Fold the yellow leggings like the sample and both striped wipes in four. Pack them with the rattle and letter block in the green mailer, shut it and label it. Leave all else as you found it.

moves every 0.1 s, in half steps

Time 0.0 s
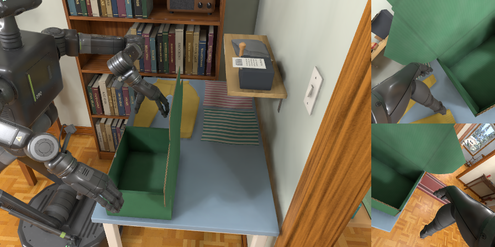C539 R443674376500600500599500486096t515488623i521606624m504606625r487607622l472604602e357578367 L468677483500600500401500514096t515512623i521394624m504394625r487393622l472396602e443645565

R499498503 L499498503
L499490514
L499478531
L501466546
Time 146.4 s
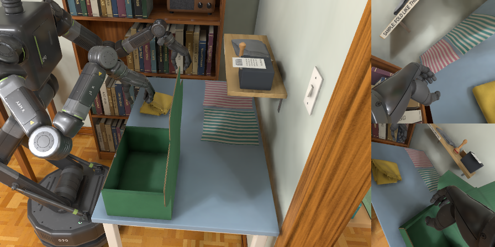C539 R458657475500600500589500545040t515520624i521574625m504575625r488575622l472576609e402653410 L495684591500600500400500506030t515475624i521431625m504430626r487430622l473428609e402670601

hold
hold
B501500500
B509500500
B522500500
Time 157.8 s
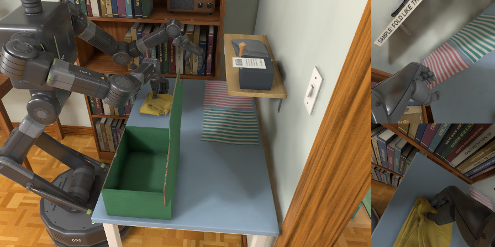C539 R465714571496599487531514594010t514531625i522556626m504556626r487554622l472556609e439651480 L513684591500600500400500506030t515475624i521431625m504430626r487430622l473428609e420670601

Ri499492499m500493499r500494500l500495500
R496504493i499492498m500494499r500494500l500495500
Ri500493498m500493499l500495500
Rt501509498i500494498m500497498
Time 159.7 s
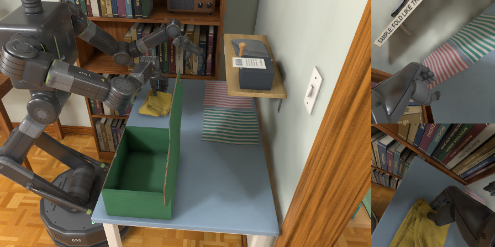C539 R465708568497600491531509595005t514532625i519552626m504551626r487548622l472549609e441650474 L513684591500600500400500506030t515475624i521431625m504430626r487430622l473428609e420670601

R497464486508500498500
R496462481508500498500
R495464482508500498500t503523492
R495464482508500498500m501493496
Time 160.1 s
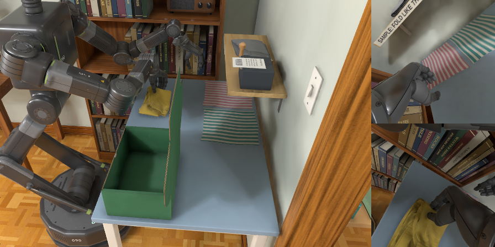C539 R464701566499600496531504595005t514532625i519552626m503551626r487548622l472549609e443648467 L513684591500600500400500506030t515475624i521431625m504430626r487430622l473428609e420670601

R496466484508500498500
R498476488
hold
hold
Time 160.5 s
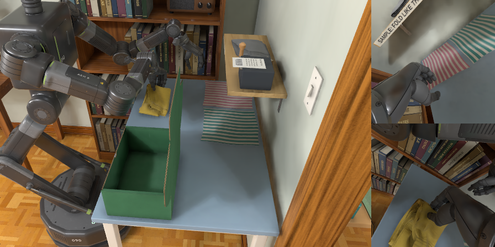C539 R464697564500600500531500595004t514532625i519552626m503551626r487548622l472549609e444648463 L513684591500600500400500506030t515475624i521431625m504430626r487430622l473428609e420670601

hold
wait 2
R499486489
R498474480
R499464473
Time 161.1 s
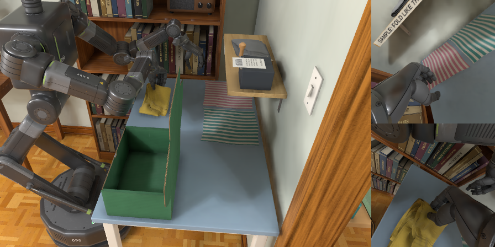C539 R464694562500600500531500595004t514532625i519552626m503551626r487548622l472549609e444647462 L513684591500600500400500506030t515475624i521431625m504430626r487430622l473428609e420670601

R498466471
R496466472
R499466473
R499464473
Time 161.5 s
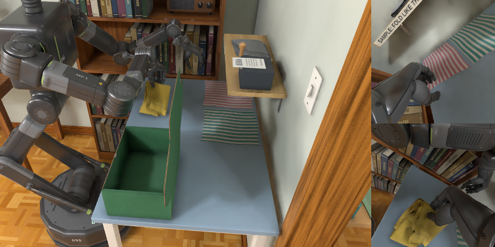C539 R464687556500600500531500595004t514532625i519552626m503551626r487548622l472549609e445644457 L513684591500600500400500506030t515475624i521431625m504430626r487430622l473428609e420670601

R499466473
R498466471
R501466469
R501464469e506476474
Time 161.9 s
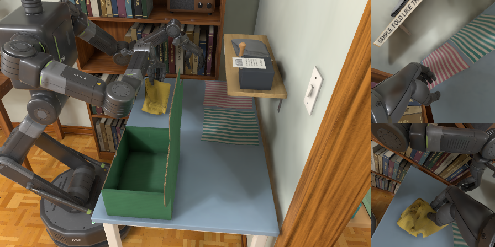C539 R464681551500600500531500595004t514532625i519552626m503551626r487548622l472549609e446641451 L513684591500600500400500506030t515475624i521431625m504430626r487430622l473428609e420670601

R502464471
R502466471
R503466468
R501466469
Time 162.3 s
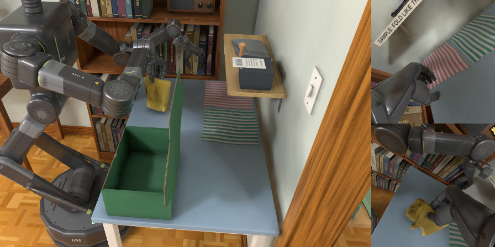C539 R465675545500600500531500595004t514532625i519552626m503551626r487548622l472549609e446637446 L513684591500600500400500506030t515475624i521431625m504430626r487430622l473428609e420670601

R501464469
R501464469
R503464468
R503464468
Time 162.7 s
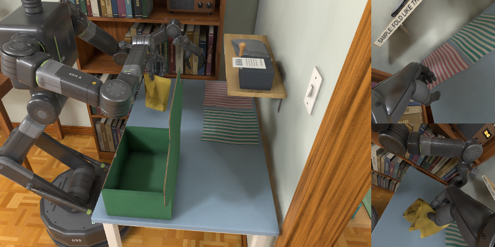C539 R466668540500600500531500595004t514532625i519552626m503551626r487548622l472549609e446634441 L513684591500600500400500506030t515475624i521431625m504430626r487430622l473428609e420670601

R502466467500502500500
R500466463
R501466462500502500500
R502466464
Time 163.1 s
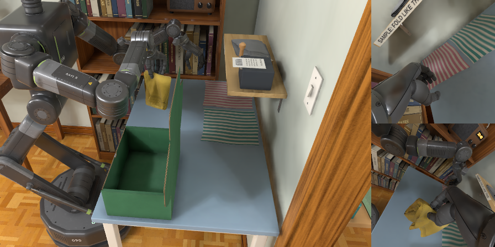C539 R466662534500600500532500595004t514532625i519552626m503551626r487548622l472549609e445631436 L513684591500600500400500506030t515475624i521431625m504430626r487430622l473428609e420670601

R502466464500502500500
R501466465
R501466465500502500500
R500466463
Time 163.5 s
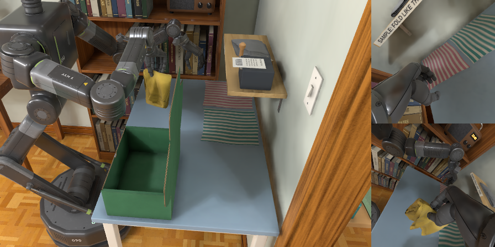C539 R467655526500600500533500594004t514532624i519552626m503551626r487548622l472549609e444628430 L513684591500600500400500506030t515475624i521431625m504430626r487430622l473428609e420670601

R501466462
R502466464500502500500
R502468467
R499478478
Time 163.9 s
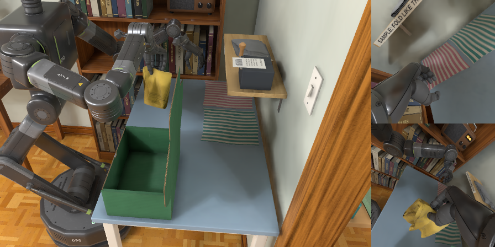C539 R468649520500600500534500594004t514532624i519552626m503551626r487548622l472549609e442625425 L513684591500600500400500506030t515475624i521431625m504430626r487430622l473428609e420670601

hold
R499496498
hold
hold
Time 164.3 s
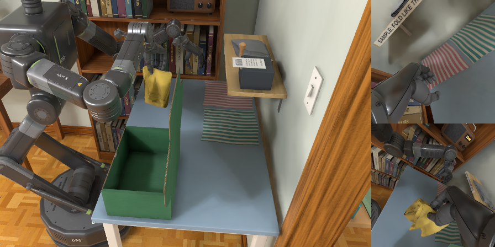C539 R468649519500600500534500594004t514532624i519552626m503551626r487548622l472549609e442624424 L513684591500600500400500506030t515475624i521431625m504430626r487430622l473428609e420670601

hold
R497498499
hold
hold
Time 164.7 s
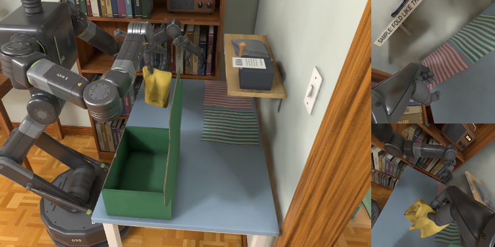C539 R468649519500600500534500594004t514532624i519552626m503551626r487548622l472549609e442624424 L513684591500600500400500506030t515475624i521431625m504430626r487430622l473428609e420670601

hold
hold
hold
hold
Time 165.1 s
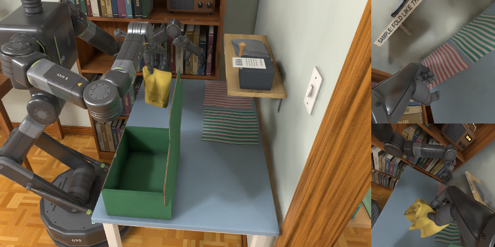C539 R468649519500600500534500594004t514532624i519552626m503551626r487548622l472549609e442624424 L513684591500600500400500506030t515475624i521431625m504430626r487430622l473428609e420670601

hold
hold
hold
hold
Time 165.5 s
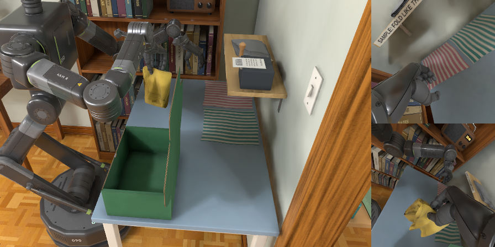C539 R468649519500600500534500594004t514532624i519552626m503551626r487548622l472549609e442624424 L513684591500600500400500506030t515475624i521431625m504430626r487430622l473428609e420670601

hold
hold
hold
hold
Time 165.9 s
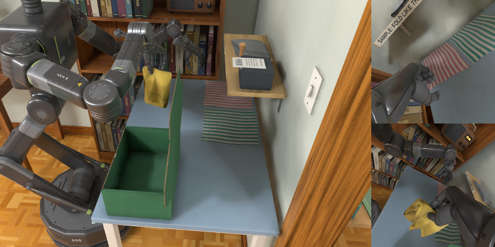C539 R468649519500600500534500594004t514532624i519552626m503551626r487548622l472549609e442624424 L513684591500600500400500506030t515475624i521431625m504430626r487430622l473428609e420670601

hold
hold
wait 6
R498492480
R498486460e483490466
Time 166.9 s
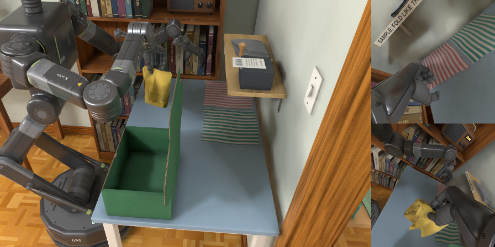C539 R468649518500600500534500594004t514532624i519552626m503551626r487548622l472549609e442624424 L513684591500600500400500506030t515475624i521431625m504430626r487430622l473428609e420670601

R500482447
R499482445500498500500
R498484448
R500484447500498500500
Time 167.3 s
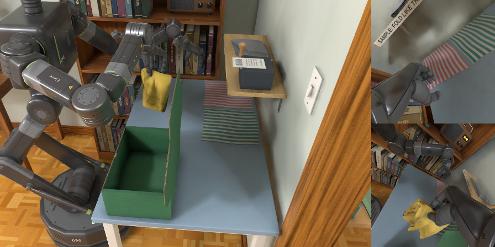C539 R468646508500600500533500594004t514532624i519552626m503551626r487548622l472549609e437623415 L513684591500600500400500506030t515475624i521431625m504430626r487430622l473428609e420670601

R498484448500498500500
R498484448
R498482448500498500500
R501482449
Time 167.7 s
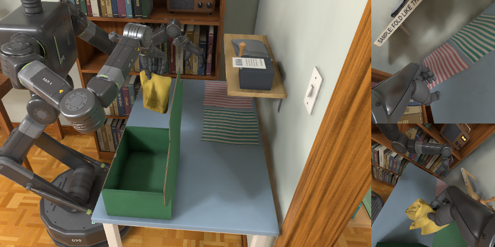C539 R468643499500600500532500595004t514532624i519552626m503551626r487548622l472549609e432622408 L513684591500600500400500506030t515475624i521431625m504430626r487430622l473428609e420670601

R501482449500498500500
R500484447
R497488446498498501500
R494494446498498501500
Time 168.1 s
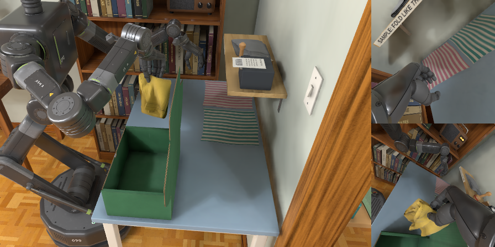C539 R468640487500600500531500595004t514532624i519552626m503551626r487548622l472549609e426621402 L513684591500600500400500506030t515475624i521431625m504430626r487430622l473428609e420670601

R494498446
R494498446500498500500e462494466
R494498446500496500500
R493498444
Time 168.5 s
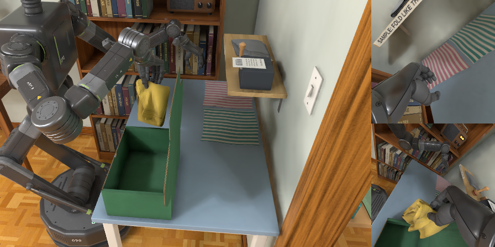C539 R468640476500600500530500596004t514532624i519552626m503551626r487548622l472549609e419620396 L513684591500600500400500506030t515475624i521431625m504430626r487430622l473428609e420670601

R493498444
R495498443500498500500
R494496446
R494498446
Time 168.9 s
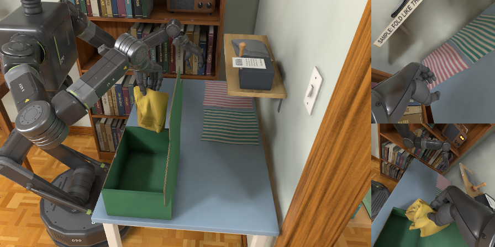C539 R467640465500600500528500596004t514532624i519552626m503551626r487548622l472549609e412620391 L513684591500600500400500506030t515475624i521431625m504430626r487430622l473428609e420670601

R494498446500498500500
R494498446
R494498446497496499500
R493496444
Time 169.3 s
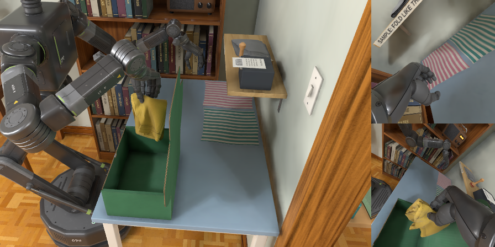C539 R466640454500600500527500596004t514532625i519552626m503551626r487548622l472549609e405620387 L513684591500600500400500506030t515475624i521431625m504430626r487430622l473428609e420670601

R494496446
R494496446500498500500
R494498446
R494498446500498500500
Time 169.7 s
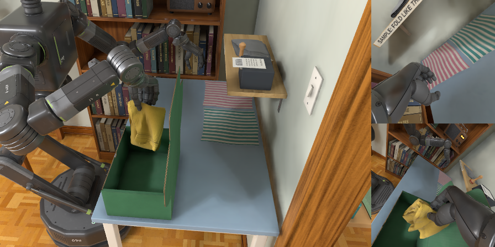C539 R466640444500600500525500597004t514532625i519552626m503551626r487548622l472549609e400619385 L513684591500600500400500506030t515475624i521431625m504430626r487430622l473428609e420670601

R495504450500496500500
R493510456
R492516458500496500500
R493514460498496501500
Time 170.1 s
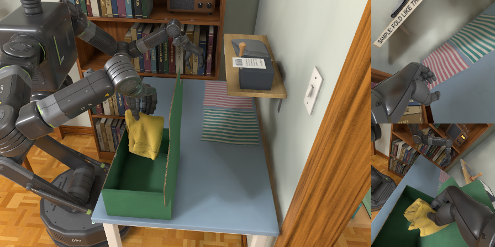C539 R465642433500600500523500597004t514532625i519552626m503551626r487548622l472549609e395618383 L513684591500600500400500506030t515475624i521431625m504430626r487430622l473428609e420670601

R493514460498496501500
R493514460500496500500
R495516459500496500500
R495514459500496500500
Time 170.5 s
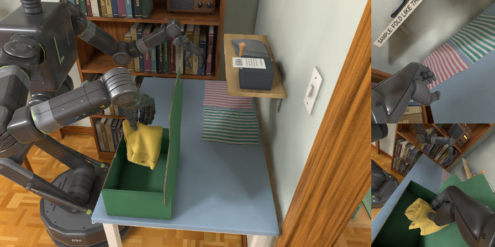C539 R464646425500600500520500598004t514532625i519552626m503551626r487548622l472549609e391618382 L513684591500600500400500506030t515475624i521431625m504430626r487430622l473428609e420670601

R493514460500496500500
R493516463499496498500
R495526475
R498536488
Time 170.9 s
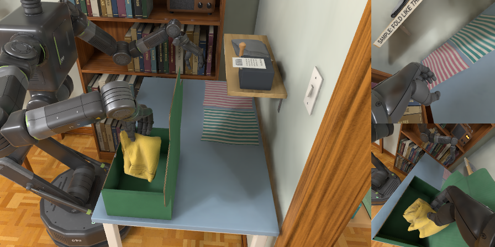C539 R463650417500600500518500598004t514532625i519552626m503551626r487548622l472549609e389618381 L513684591500600500400500506030t515475624i521431625m504430626r487430622l473428609e420670601

R498542497
R497542499
R497542499e495498499
R496542498
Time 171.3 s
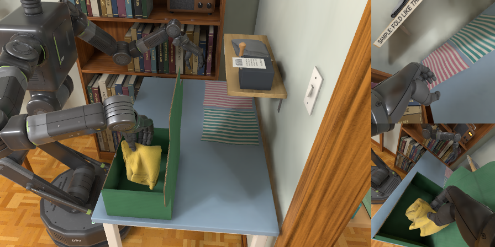C539 R463658416500600500518500598004t514532625i519552626m503551626r487548622l472549609e387619381 L513684591500600500400500506030t515475624i521431625m504430626r487430622l473428609e420670601

R496542498
R496544498
R499544498
R499542498
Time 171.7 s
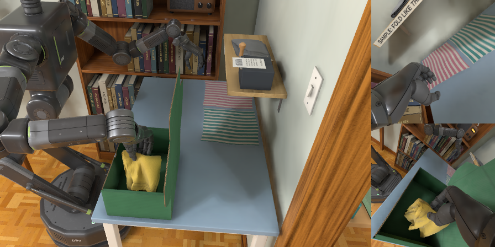C539 R463667415500600500518500598004t514532625i519552626m503551626r487548622l472549609e386620381 L513684591500600500400500506030t515475624i521431625m504430626r487430622l473428609e420670601

R497542499
R497540499
R497526499
hold
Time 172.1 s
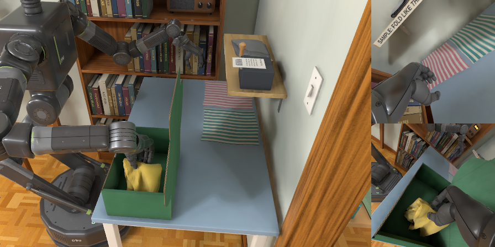C539 R463676415500600500518500598004t514532625i519552626m503551626r487548622l472549609e386621381 L513684591500600500400500506030t515475624i521431625m504430626r487430622l473428609e420670601

hold
hold
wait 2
R499496505
hold
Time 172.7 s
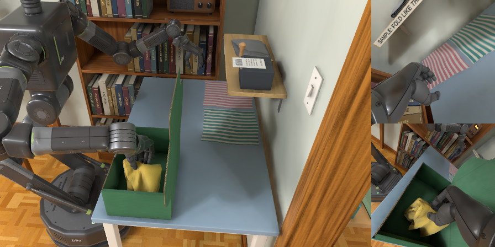C539 R463677415500600500518500598004t514532625i519552626m503551626r487548622l472549609e386621381 L513684591500600500400500506030t515475624i521431625m504430626r487430622l473428609e420670601

hold
hold
hold
hold
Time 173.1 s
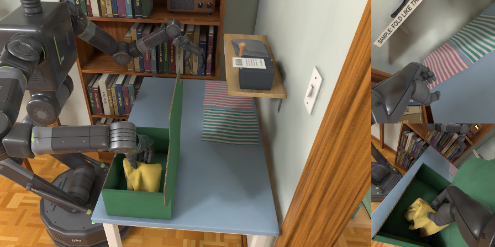C539 R463676415500600500518500598004t514532625i519552626m503551626r487548622l472549609e386621381 L513684591500600500400500506030t515475624i521431625m504430626r487430622l473428609e420670601

hold
hold
hold
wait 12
R499506510
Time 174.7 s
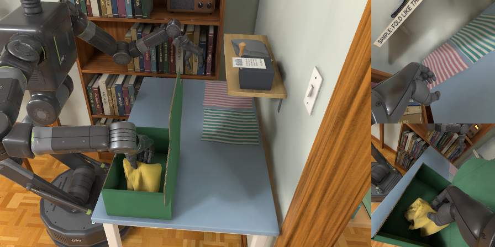C539 R463677415500600500518500598004t514532625i519552626m503551626r487548622l472549609e386621381 L513684591500600500400500506030t515475624i521431625m504430626r487430622l473428609e420670601

R501518518
R500526523
R500526523
R500526523
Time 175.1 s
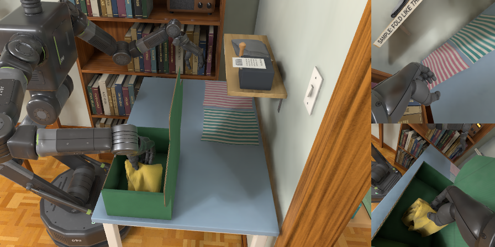C539 R463682419500600500518500598004t514532625i519552626m503551626r487548622l472549609e387623381 L513684591500600500400500506030t515475624i521431625m504430626r487430622l473428609e420670601

R500524523
R499526522
R499526522
R499524526502500499500
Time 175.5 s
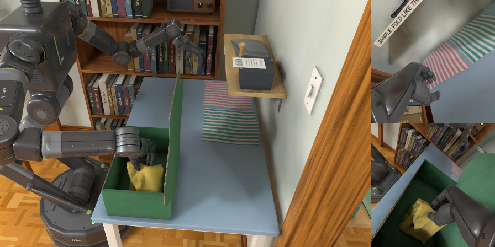C539 R463687422500600500518500598004t514532625i519552626m503551626r487548622l472549609e389625382 L513684591500600500400500506030t515475624i521431625m504430626r487430622l473428609e420670601

R500522532
R501522534504500500500
R500522532504500500500
R500522532
